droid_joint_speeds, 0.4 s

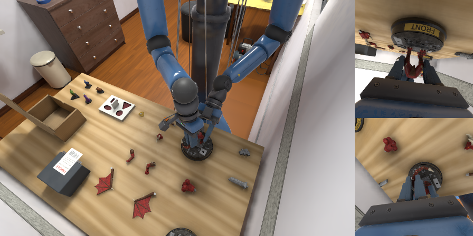R joints -32 6 100 1 -89 -111, 460 27 102, 22 17 -96, -58 -77 -27, 11. L joints -37 -25 105 -42 -28 49, 414 47 75, 83 -25 -50, 29 96 0, 48. Torso joints 741. Base. Camera 750 66 687, -54 -17 -83, -23 97 -4

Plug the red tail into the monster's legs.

[-0.01, -0.01, 0.00, 0.00, 0.00, 0.01, 1.00, 0.00, 0.00, 0.00, 0.00, 0.00, 0.00, 0.59, 0.000, 0.000, 0.000, 0.000]
